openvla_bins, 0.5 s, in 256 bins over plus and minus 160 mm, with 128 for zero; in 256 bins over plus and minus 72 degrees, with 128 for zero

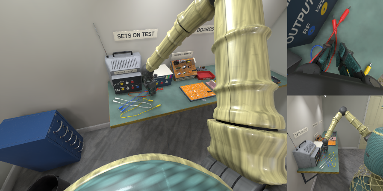R 73 -28 868, 21 60 78, 55 59 -60, 18. Camera 615, 0 -71 -70

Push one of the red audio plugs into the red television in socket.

127 128 128 128 128 128 0
